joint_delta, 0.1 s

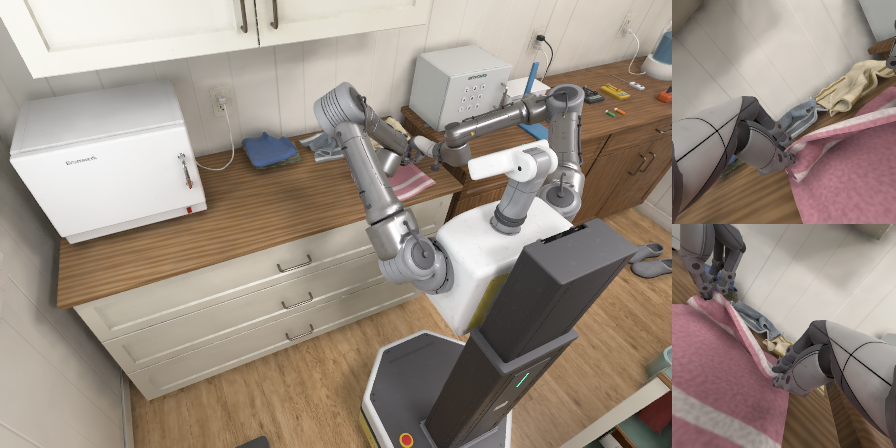R joints 98 68 -100 122 -160 48 -81, 657 -149 484, 47 16 -87, 82 27 50, 0, tips 16 39 135, 26 54 136, 7 56 136, -11 51 131. L joints 125 35 -120 111 -138 62 -53, 670 42 511, 47 0 -88, -88 0 -47, 0, tips 16 -37 134, 26 -52 135, 7 -54 137, -11 -51 132. Torso joints 539. Base. Camera -358 633 1375, 63 -31 -71, -42 -91 3

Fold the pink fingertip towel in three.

R499500500500499500500500t502517494i497490496m500495497 L490488500526475536533500t502480493i496511496m499509495r500500500 B500500500
